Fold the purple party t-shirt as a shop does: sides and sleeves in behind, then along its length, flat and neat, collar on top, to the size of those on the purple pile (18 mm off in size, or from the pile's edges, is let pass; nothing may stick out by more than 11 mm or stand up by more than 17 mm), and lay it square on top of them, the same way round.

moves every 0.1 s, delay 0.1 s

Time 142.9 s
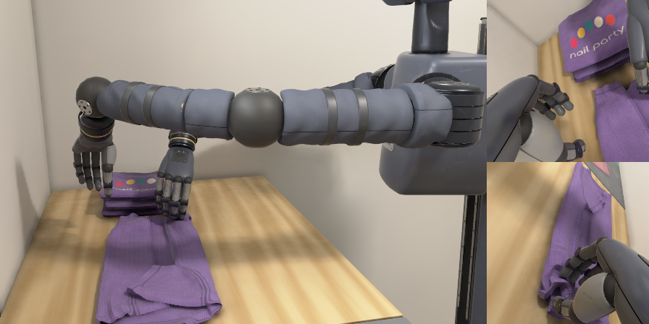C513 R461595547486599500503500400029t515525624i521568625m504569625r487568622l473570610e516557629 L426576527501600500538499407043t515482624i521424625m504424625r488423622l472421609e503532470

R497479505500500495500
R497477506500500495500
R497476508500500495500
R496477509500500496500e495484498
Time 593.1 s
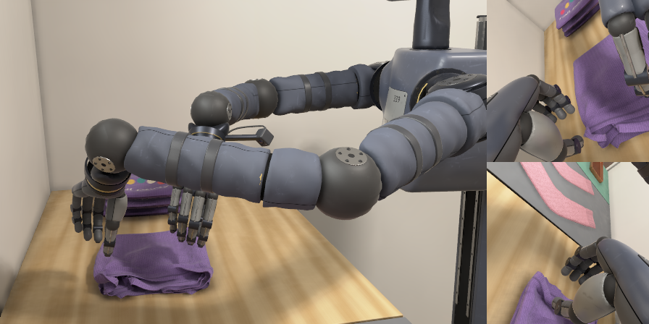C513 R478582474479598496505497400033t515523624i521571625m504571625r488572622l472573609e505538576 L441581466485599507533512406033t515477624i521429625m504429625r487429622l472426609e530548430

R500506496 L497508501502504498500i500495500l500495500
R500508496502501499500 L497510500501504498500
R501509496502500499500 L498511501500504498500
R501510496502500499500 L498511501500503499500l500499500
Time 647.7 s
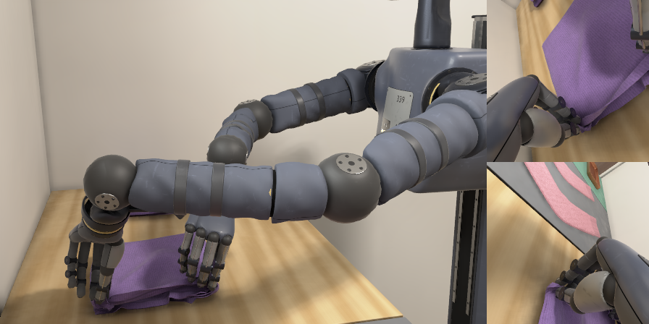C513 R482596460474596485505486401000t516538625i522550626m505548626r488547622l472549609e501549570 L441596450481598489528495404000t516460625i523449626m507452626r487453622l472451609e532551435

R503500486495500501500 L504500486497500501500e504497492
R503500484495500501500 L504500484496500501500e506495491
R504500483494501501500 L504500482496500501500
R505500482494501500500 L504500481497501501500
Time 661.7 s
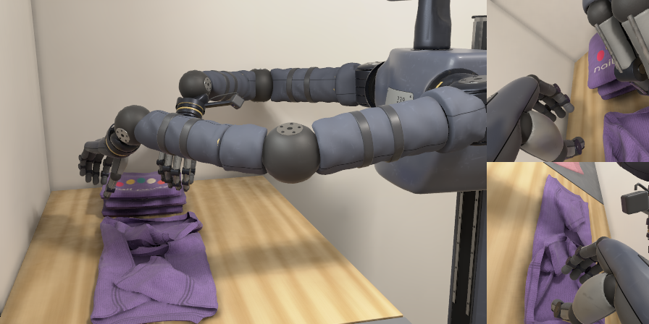C513 R466578543493600499484497401037t515521624i521573626m504573625r487573622l472575609e507536638 L423578536466592518543532416036t515479625i521428625m504427625r487427622l472425609e516546466

hold
hold
R500500498 L500500498 B500500499
R500500497500499500500 L500500496 B500500496
R500500497 L501500496 B500500493
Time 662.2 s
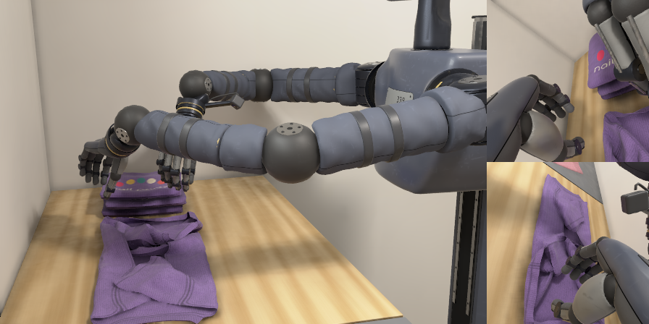C513 R466578543493600499483497401037t515521624i521573626m504573625r487573622l472575609e507536638 L423578536466592518543532415036t515479625i521428625m504427625r487427622l472425609e516546466

R501500497500499500500 L501500496500499500500 B500500490
R500500495500499500500 L500500493 B500500487
R500500492500498500500 L500500489500498500500 B500500485
R500500489500498500500 L501500486500497500500e502498487 B500500483
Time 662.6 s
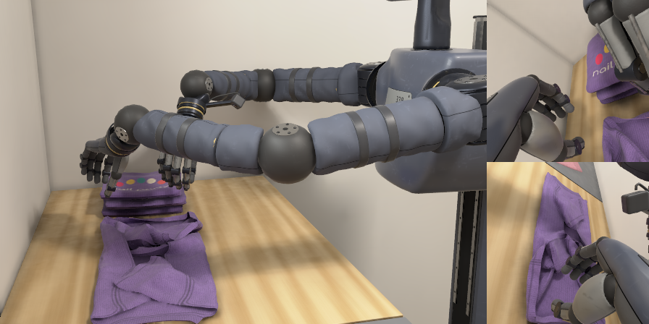C513 R466578545493600499482497402037t515521624i521573626m504573625r487573622l472575609e509536639 L423578539466592519541532415036t515479625i521428625m504427625r487427622l472425609e514546467

R500500486500497500500 L501500483500497500500e503496484 B500500482
R500499485500497500500 L500499480500497500500 B500500480
R500499483500497500500 L500500478500497500500 B500500479
R499500482500496500500 L501500476500496500500 B500500477
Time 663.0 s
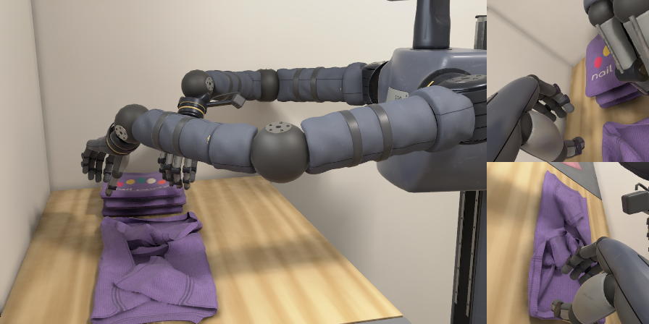C513 R466578547493600499481498402037t515521624i521573626m504573625r487573622l472575609e512537639 L423578541466592519540532414036t515479625i521428625m504427625r487427622l472425609e512545465

R499500481500496500500 L501500475500496500500 B500500477
R500500480500496500500 L501500474500496500500 B500500477
R500499479500496500500 L500500472500496500500 B500500477
R500500478500495500500e491498483 L500500472500496500500 B500500477
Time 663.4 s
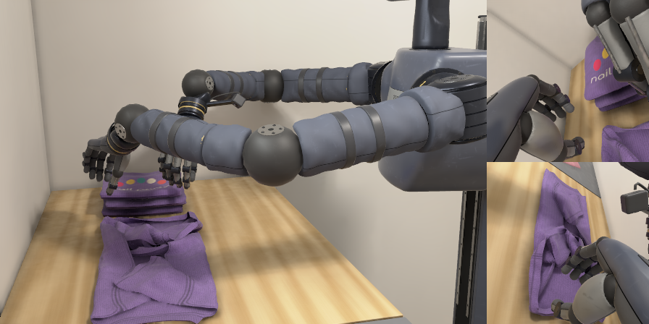C513 R466578548493600499480498402037t515521624i521573626m504573625r487573622l472575609e514537639 L423578543466592519539532414036t515479625i521428625m504427625r487427622l472425609e509546463

R499500478500495501500 L500500472500496500500 B500500478
R499500479500496501500 L501499473500495500500 B500500479
R500500480500496500500 L501499473500495500500 B500500480
R500500481500496500500 L500500475500496500500e506496481 B500500482
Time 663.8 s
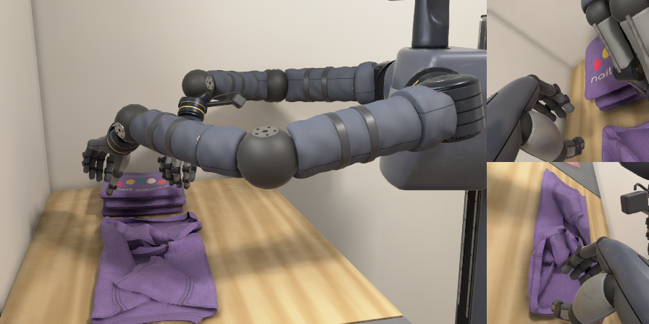C513 R466578548493600499480498402037t515521624i521573626m504573625r487573622l472575609e517537637 L423578543466592519540532414036t515479625i521428625m504427625r487427622l472425609e507546460

R499500482500496500500 L500500476499497500500 B500500484
R499499483500497500500 L500499478499497500500 B500500486
R500499484500497500500 L501500480500497500500 B500500488
R500500486500497500500 L501500483500497500500 B500500491
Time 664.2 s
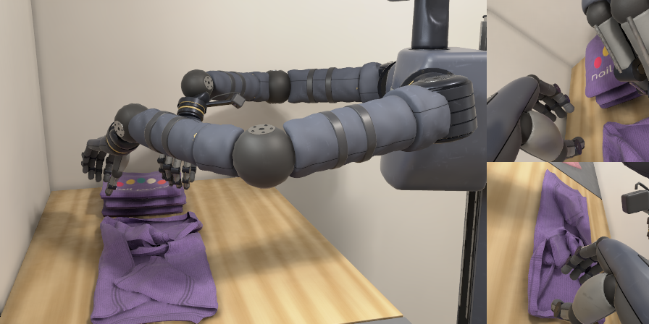C513 R466578547493600499481498402037t515521624i521573626m504573625r487573622l472575609e518537635 L423578541466592518540532414036t515479625i521428625m504427625r487427622l472425609e505545457

R500500489 L500500486500497500500 B500500494
R500500491500498500500 L500500488
R500500493 L501500490500499499500
R500500494500499500500 L500499493
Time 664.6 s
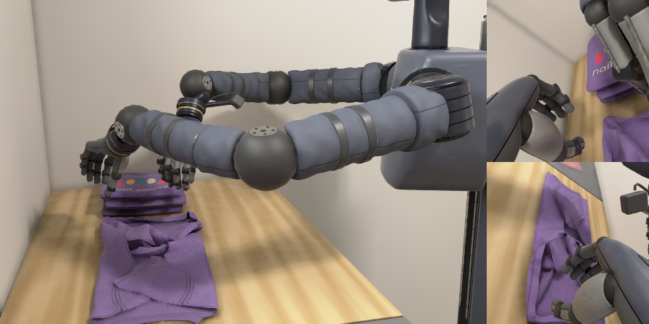C513 R466578545493600499482498402037t515521624i521573626m504573625r487573622l472575609e518538632 L423578538466592518541532415036t515479625i521428625m504427625r487427622l472425609e506545454

Re499497498 L500499496500499500500
R500500499 L500500498
hold
hold
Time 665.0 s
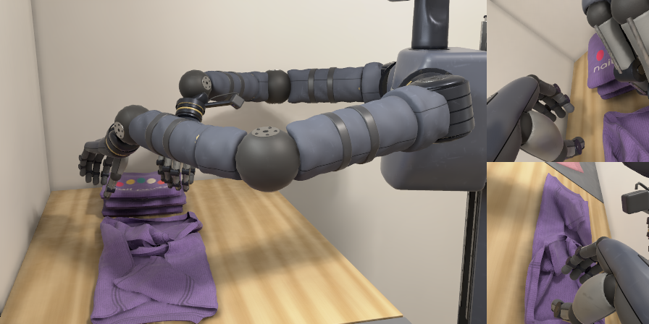C513 R466578543493600499483498401037t515521624i521573626m504573625r487573622l472575609e518537631 L423578536466592517543532415036t515479625i521428625m504427625r487427622l472425609e506545453

hold
R500500499500502500500 L500500500500498500500
R501500498500504500500 L500500501500496499500
R501500498500506500500 L501499501501493498500
R502500497500509499500 L501499501501491497500
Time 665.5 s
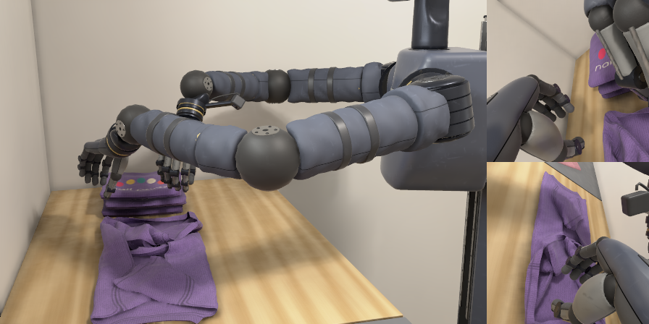C513 R466578542493600499479498402037t515521624i521573626m504573625r487573622l472575609e518537631 L423578536466593516546531417036t515479625i521428625m504427625r487427622l472425609e506545452

R502500496500511499500 L500500500500489497500
R502500495499512500500 L500500501500487497500
R501500495499513499500 L500499501501487497500
R502500495500513499500 L500500501501487496500
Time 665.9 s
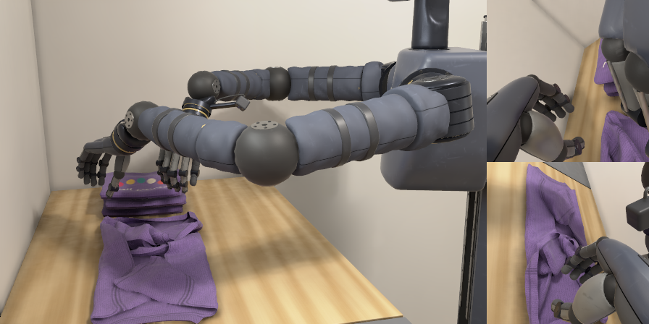C513 R467578541494600500463498407037t515521624i521573626m504573625r487573622l472575609e518535631 L423578536468594511561530427036t515479625i521428625m504427625r487427622l472425609e506543453

R502500494500513499500 L500500501501487496500
R502501494500513499500 L500500501501486496500
R502500495499512499500e499490497 L500499501500486497500
R502500495499512500500e499491497 L500499501500487497500e496497508
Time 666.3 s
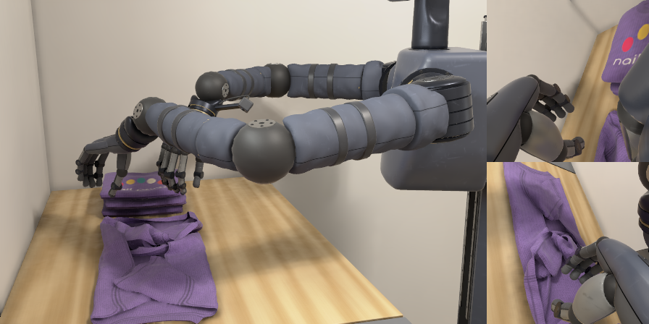C513 R467578538496600501446499416037t515521624i521573626m504573625r487573622l472575609e517532630 L423578536472596507576527441036t515479625i521428625m504427625r487427622l472425609e505542455

R502500495500513500500 L500500501501487496500
R502501495500513499500 L500499501501487496500
R502501495500513499500 L501501500500487496500
R502500495500513499500 L500500501500487497500
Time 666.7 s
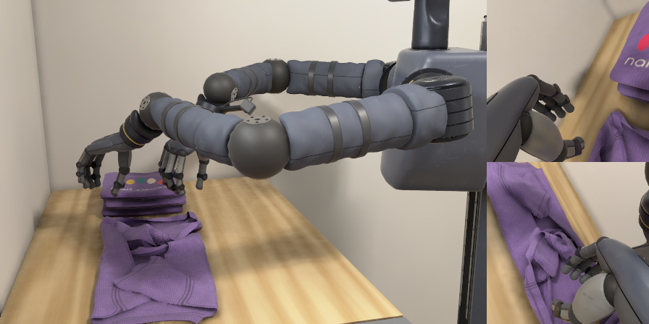C513 R468579536497600500431499428037t515521624i521573626m504573625r487573622l472575609e517529629 L423578536476597503588523458036t515479625i521428625m504427625r487427622l472425609e503542458

R501500495499513499500 L500499501501487497500
R501500495499513499500 L500499501501487497500
R502501495500512499500 L500500501500487496500
R502501495500512499500 L500500501500487496500
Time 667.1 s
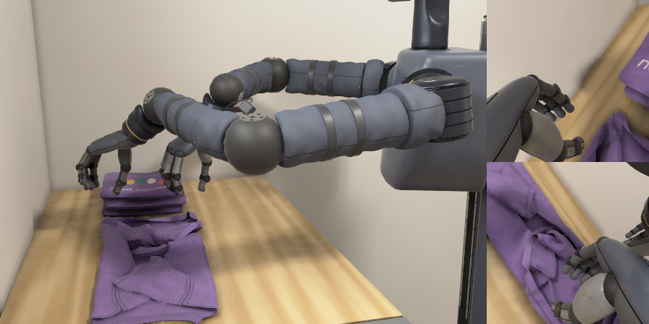C513 R469579534499600500418499443037t515521624i521573626m504573625r487573622l472575609e516528625 L424578537481598499595519476036t515479625i521428625m504427625r487427622l472425609e502541463

R502500496500511500500 L500500501500488497500
R502500496500510500500 L500500500500490498500
R501500497500507500500 L500500500500493498500
R501500498500504499500 L500500500500496498500
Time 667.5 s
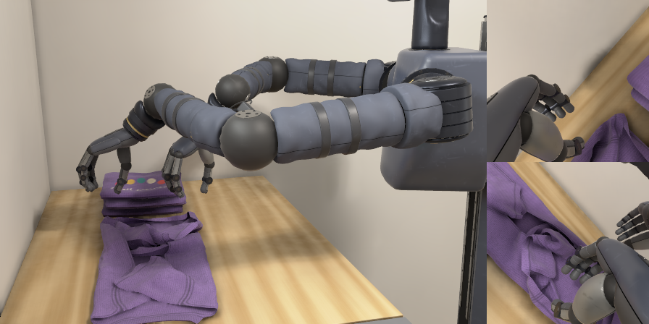C513 R470579532500600500410500456037t515521624i521573626m504573625r487573622l472575609e515528622 L424578537485599497599515492036t515479625i521428625m504427625r487427622l472425609e500541468

L500500501500498499500
R500500500500501500500 Le500496500
hold
hold
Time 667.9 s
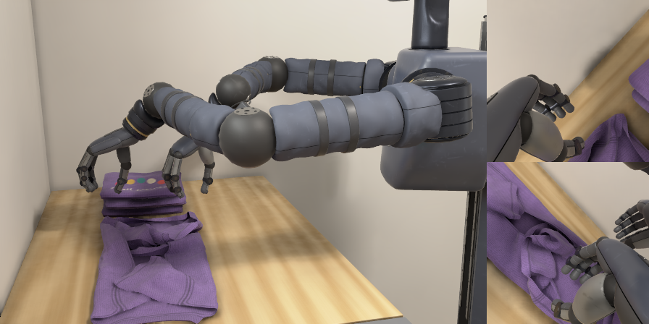C513 R470579532500600500409500459037t515521624i521573626m504573625r487573622l472575609e514527620 L424578537487599497599513495036t515479625i521428625m504427625r487427622l472425609e499540470

R500501500t500504500i500495500m500496500r500495500l500495500 L501501500500501500500t500497500i500503500m500504500r500504500l500504500
R500502500t500505500i500494500m500495500r500494500 L502503502t500495499i500501500m500501500
R501504500500501500500i500494500m500495500r500494500l500495500 L503505504500502499500t501488497i500505499m500502499
R501505500500502500500t500504500i500496500m500495500r500496500l500496500 L504507506500504498500t500498500i500501500m500501500
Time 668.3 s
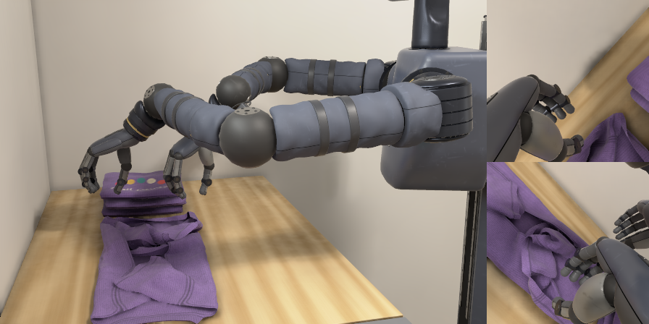C513 R470580532500600500409500459029t515525624i521568626m504569625r487568622l472571609e514528620 L424579537487599497599513494030t515475624i521430625m504429625r487430622l472428609e500540469

R501507500500502500500t500503500m500497500 L505509507500505498500t500494499i500503500m500502500
R501508500500502500500t500501500i500498500m500499500 L506510507501505498500t499503501i500499501m500499501
R501508500500502500500t500506499i500496499m500498499e500499499 L505511507500505498500t499504501m500500501
R501508500500502500500t500501500i500499500m500499500e500500499 L504511505500505498500
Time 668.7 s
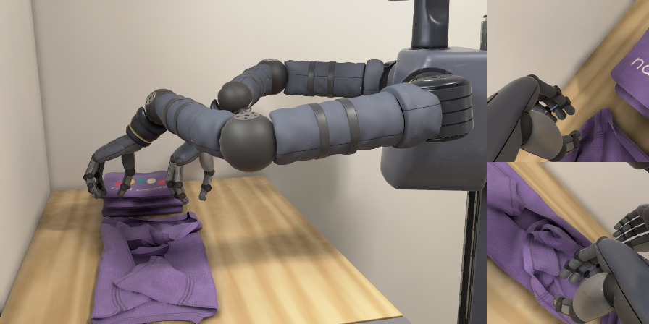C513 R470583532500600500407500462022t515527624i521564626m504565625r487565622l472567609e514529620 L426583540490599498599510487025t515471624i521432625m504430625r487431622l472429609e500542470

R501508500500502500500i500501500 L503511504500505498500m500501500
R501509500500502500500m500501500 L502510503501504498500
R500509499500502500500 L501511502500503498500e501501500
R500509500500502500500 L500512501500502498500
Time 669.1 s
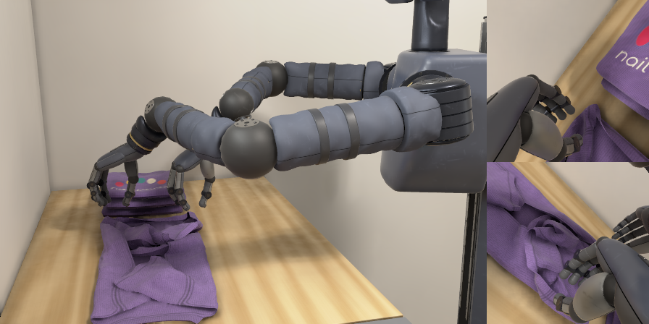C513 R470587532500600500406500465021t515529624i521564626m504565625r487565622l472567609e514530619 L428587542493600499598507481029t515475624i521431625m504431626r487431622l472429609e500545470

R500509500500502500500 L500513500
R501510500500502500500 L501514501500501499500
R500510500500502500500 L500513501500501499500
R500510500 L500513500
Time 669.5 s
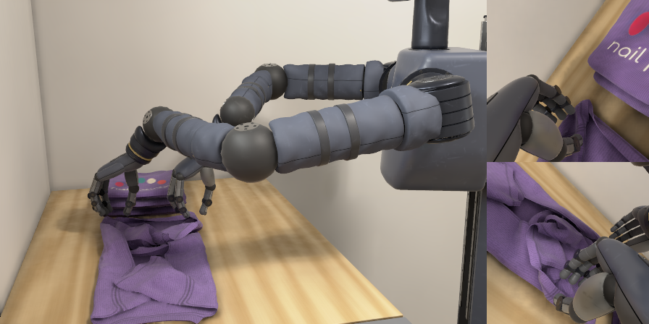C513 R470591532500600500405500468021t515529624i521565626m504565625r487565622l472567609e514532618 L428593542495600499598505479029t515475624i521431625m504431626r487431622l472429609e500546470

R500509500500502500500 L500511500501500499500
R500508500 L500509500
R500506500 L500507500500500499500
R500503500 L501505500
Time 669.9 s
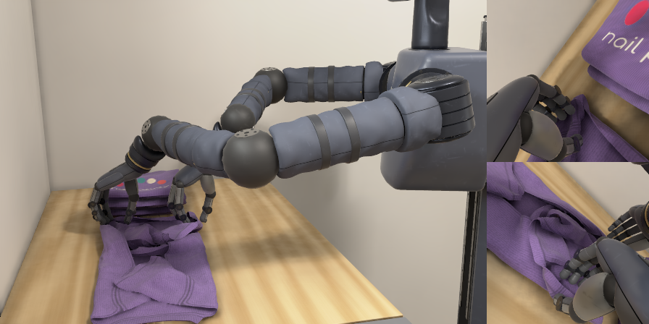C513 R470594532500600500405500470021t515529624i521565626m504565625r487565622l472567609e514535618 L428598542496600500598504478029t515475624i521431625m504431626r487431622l472429609e501549471

hold
hold
L500500500
hold
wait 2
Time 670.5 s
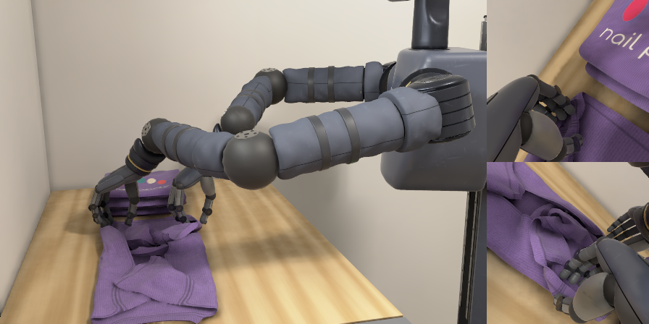C513 R470595532500600500405500470021t515529624i521565626m504565625r487565622l472567609e514535618 L428599542496600500598503478029t515475624i521431625m504431626r487431622l472429609e501549471

hold
L500499501
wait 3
R500501500t500504500i500494500m500496500r500494500l500495500 L499502499t500495500i500505500m500506500r500506500l500505500
L498505499
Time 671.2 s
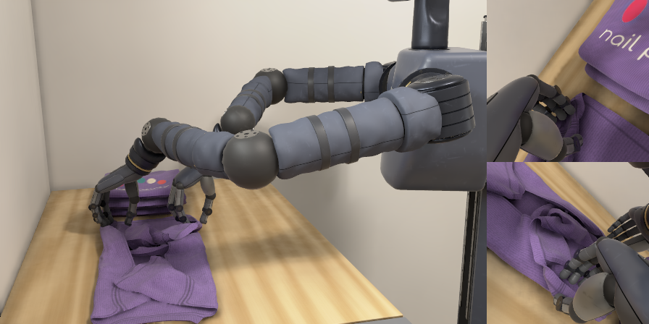C513 R470595532500600500405500470021t515529624i521564626m504565625r487565622l472567609e514535618 L428599543496600500598503478028t515475624i521431626m504431626r487431622l472429609e501549471

Rt500504500i500494500m500495500r500494500l500495500 Lt500495500i500506500m500506500r500506500l500505500
Rt500504500i500494500m500495500r500494500l500495500 Lt500496500i500506500m500506500r500506500l500506500
Ri500494500m500495500r500494500l500495500 Lt500496500i500506500m500506500r500506500l500506500
Rt500504500i500494499m500495500r500494499l500495500 Lt500496500i500506500m500506500r500506500l500506500
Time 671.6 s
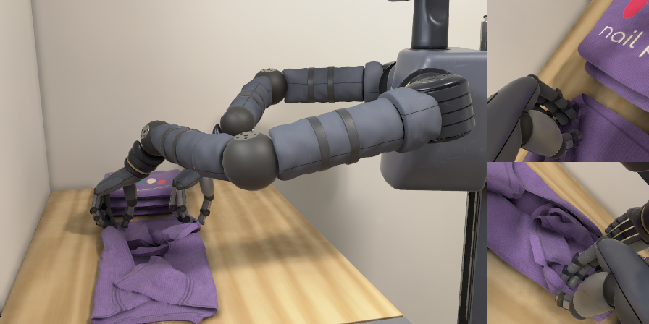C513 R470595532500600500405500470008t515534624i521556626m504558625r487556622l472560609e514535618 L427600542496600499598503478014t515468624i521439626m504440626r487440622l472437609e501550471

Rt500504500i500493499m500495500r500494499l500495500 Lt500495500i500506500m500506500r500506500l500506500
Rt500504500m500495500r500494500l500495500 Lt500495500i500506500m500506500r500506500l501506500
Rt499504500i500495499m500495500l501495500 Lt500495500i500507500m500506500r500506499l501506500
Rt500506500m500495500l501495500 Lt500495500i500507499m500506500r500506499l500506500
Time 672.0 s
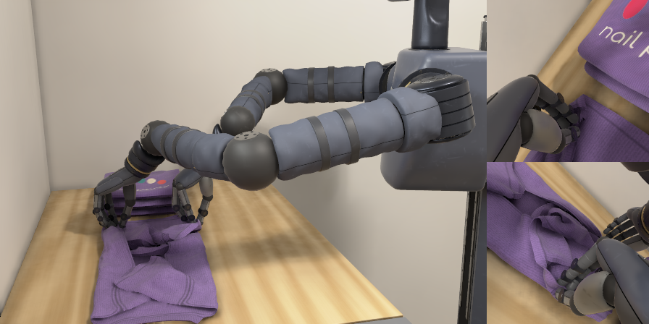C513 R470595532500600500405500470000t515537625i521551626m504552625r487549622l472553609e514535618 L427600542496600500598503478001t515463625i521446626m504447626r487447622l472445610e501550471

Rt500507500m500495500 Lt500495500i500506499m500505500r500505500l500506500
Ri500498499m500499499 Lt500492499m500504499
Rt502517494i499491496m501495497 Lt500492499
Rt503529487i498484493m501491495 Lm501503498
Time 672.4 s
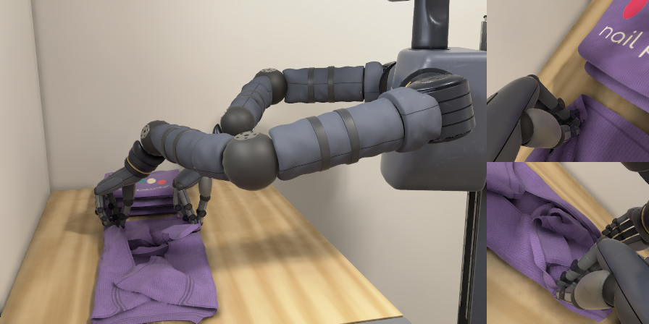C513 R470595532500600500405500470000t515538626i521549625m504550626r487547622l473549609e514535618 L427600542496600500598503478000t514461626i521452625m503451627r487453622l472451610e501550471

Rt505537481i497481491m501489495 Lt502483494i499507497m501506497
Lt504472487i498514494m502510495
Lt505464481i498518491m502512493
hold
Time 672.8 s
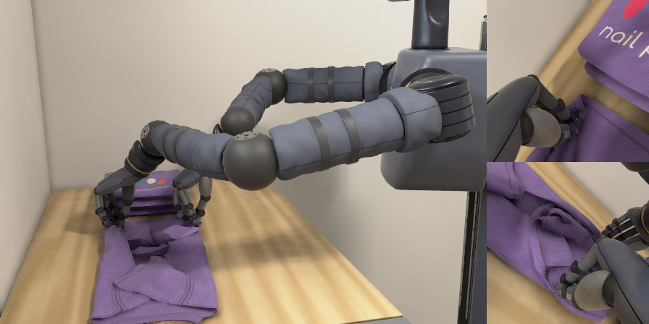C513 R470595532500600500405500470000t513542624i521545624m502549626r487547622l473549609e514535618 L427600542496600500598503478000t514459625i522454624m505450627r487453622l472451610e501550471

hold
Lt506467483
hold
R501499501 L500499500
R501498502500501500500 L500497500
R501496503 L499495500
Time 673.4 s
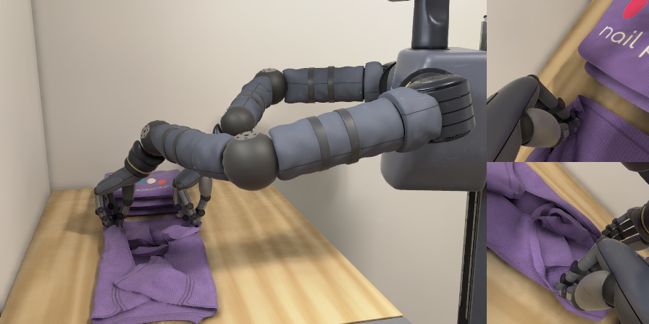C513 R470595532500600500405500470000t513542624i521545624m502549626r487547622l473549609e514535618 L427600542496600500598503478000t513457624i521453625m502450627r487453622l472451610e501550471

R501494503 L498493499
R501493504 L497491499500501501500
R502492505 L497489498
R502491506 L498489498
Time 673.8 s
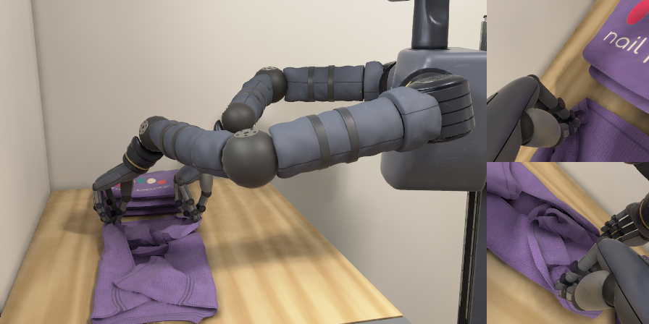C513 R471593533500600500404500470000t513542624i521545624m502549626r487547622l473549609e514534619 L426597542496600500597504478000t513457624i521453625m502450627r487453622l472451610e500549471

R502492505 L498490499
R501494504 L498492500499500501500
R501496503 L498494500
R501497502
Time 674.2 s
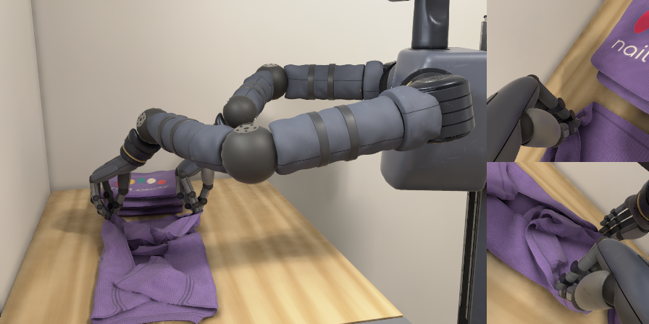C513 R471590535500600500404500471000t513542624i521545624m502549626r487547622l473549609e514532622 L425593541495600499597505478000t513457624i521453625m502450627r487453622l472451610e500547471

hold
L500499500
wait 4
R501499501 L499499499
R501498503 L497497499500499501500
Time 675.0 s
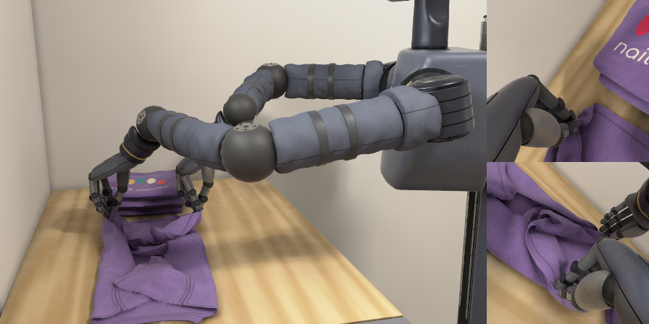C513 R472589536500600500404500470000t513542624i521545624m502549626r487547622l473549609e515532622 L425592541495600499597505478000t513457624i521453625m502450627r487453622l472451610e500546471

R502497506 L494494498500497501500
R503497508 L492492497500497501500
R504497510 L489492496500496502500
R505497510501500501500 L488493496500496503500e498493504
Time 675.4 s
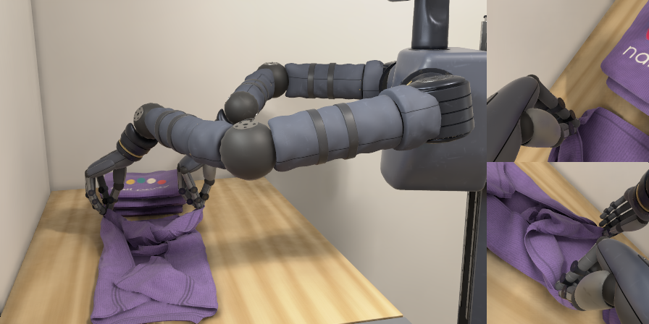C513 R472588538500600500404500470000t513542624i521545624m502549626r487547622l473549609e515532624 L422590540494600499598506481000t513457624i521453625m502450627r487453622l472451610e500546472

R505497511 L488495496500496503500
R505499511e504496511 L487496496500496503500
R505500511e504495510 L487499496500495502500
R505501511 L486500496500495502500
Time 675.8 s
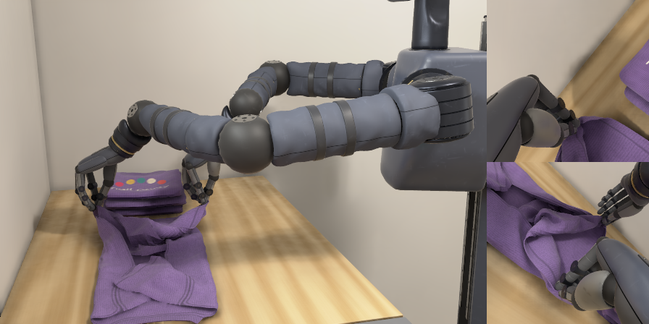C513 R474587543499600501404499470000t513542624i521545624m502549626r487547622l473549609e517530629 L417587539490599498599510487000t513457624i521453625m502450627r487453622l472451610e499543474

R505501510 L488501496500495502500
R504501509 L490500497500496502500
R503501506 L492500497
R502501504 L494500498500498501500
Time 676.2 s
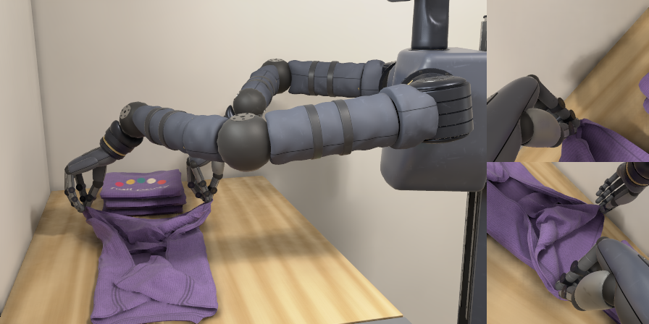C513 R476587547499600501404499471000t513542624i521545624m502549626r487547622l473549609e519530633 L412588537488599498599512493000t513457624i521453625m502450627r487453622l472451610e498544478

R501500502
hold
hold
R500500500
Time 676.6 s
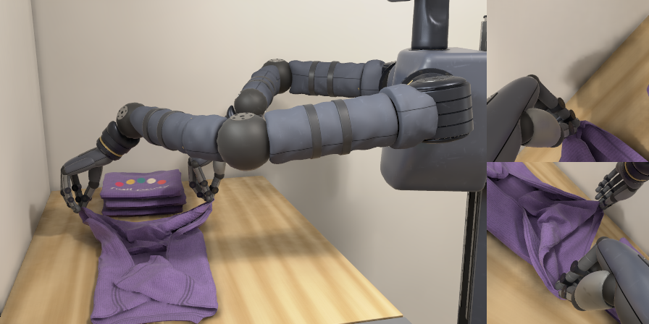C513 R477588548499600501404500470000t513542624i521545624m502549626r487547622l473549609e519530634 L410588536487599497599513495000t513457624i521453625m502450627r487453622l472451610e498544479

hold
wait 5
R501500500 L499500499
R502500501 L498500499
R503500502 L497500499500499501500
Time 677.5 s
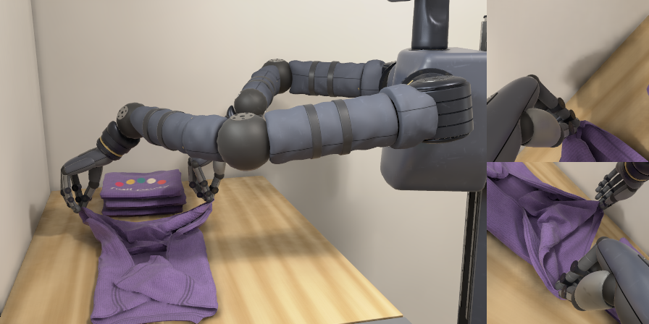C513 R477588548499600501404500470000t513542624i521545624m502549626r487547622l473549609e519530634 L410588536486599497599513495000t513457624i521453625m502450627r487453622l472451610e498544479

R503501503 L496500498
R504501503499500499500 L495501497500499501500
R505501503 L494501497500498501500
R505500503 L494501497500498502500
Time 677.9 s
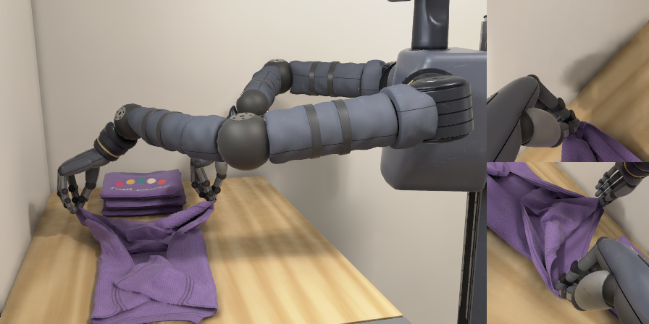C513 R478588549500600500404500470000t513542624i521545624m502549626r487547622l473549609e520530636 L408588535485599497599514497000t513457624i521453625m502450627r487453622l472451610e498544480

R505500503 L494500497
R504501503 L495501497500499501500
R503501503 L495501498500498501500
L497501498
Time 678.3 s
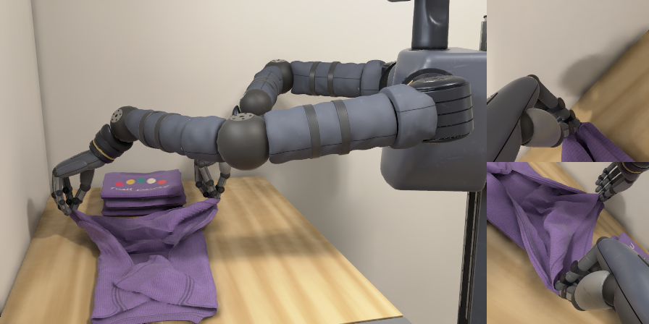C513 R480588551500600500404500470000t513542624i521545624m502549626r487547622l473549609e520531637 L405588534484599497599516499000t513457624i521453625m502450627r487453622l472451610e498544481

R502500501 L498500499
hold
hold
hold
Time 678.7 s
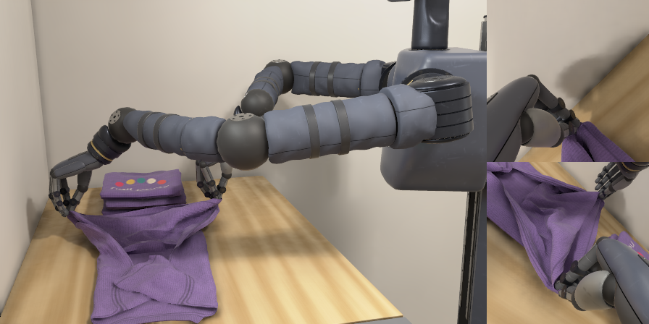C513 R481588551500600500404500470000t513542624i521545624m502549626r487547622l473549609e521531638 L404589533483599497599517500000t513457624i521453625m502450627r487453622l472451610e498544482

hold
hold
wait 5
R501498500 L500498499
R501495499 L500495498
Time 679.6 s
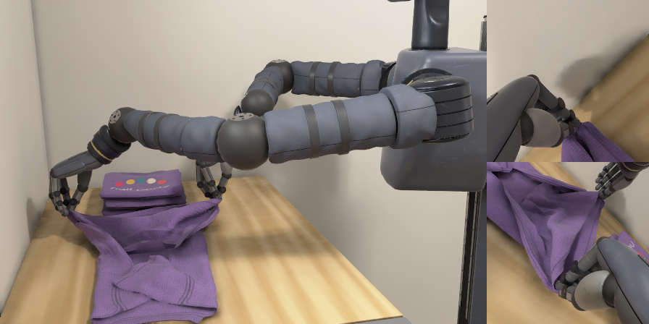C513 R481589551500600500404500470000t513542624i521545624m502549626r487547622l473549609e521531638 L404588534483599497599517500000t513457624i521453625m502450627r487453622l472451610e498544482

R501492498 L500492498500500501500
R502490497 L500490497
R502488497 L501488496
R502487496 L501486494499500501500
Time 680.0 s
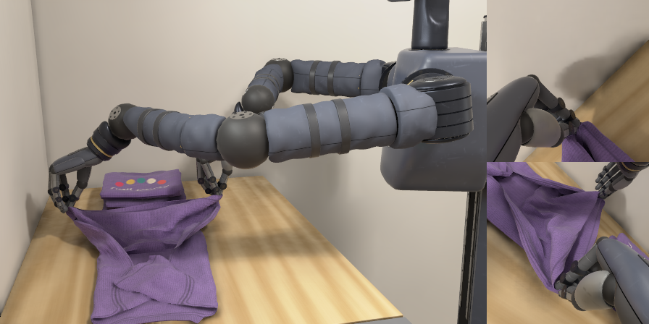C513 R481586550500600500404500470000t513542624i521545624m502549626r487547622l473549609e521529638 L404586533482598496598518500000t513457624i521453625m502450627r487453622l472451610e498543480

R502487495 L501486494
R502487495 L501486494
R502487494e499488496 L501487494
R502487494e498489494 L501487493500500501500e500493492
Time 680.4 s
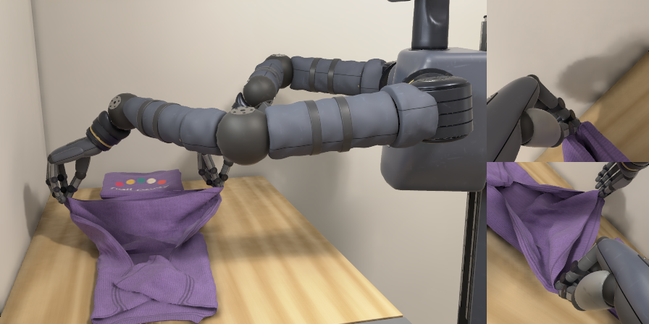C513 R482580549500600500404500471000t513542624i521545624m502549626r487547622l473549609e520527636 L405580530481598496598519500000t513457624i521453625m502450627r487453622l472451610e498541478

R503487493 L501487492e501493491
R502487492 L502488492e501492491
R502488491 L502489492
R502488491 L502488491500500501500
